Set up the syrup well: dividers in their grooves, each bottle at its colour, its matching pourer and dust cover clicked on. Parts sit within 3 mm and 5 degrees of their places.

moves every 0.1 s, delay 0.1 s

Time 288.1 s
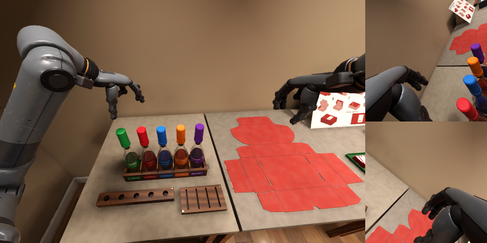C540 R573556332499600506488494599046t516516624i526578625m506578624r487540566e624523229 L455564347504600505444506418090t516506624i528400625m506400625r487460566e392582284 E508541

done
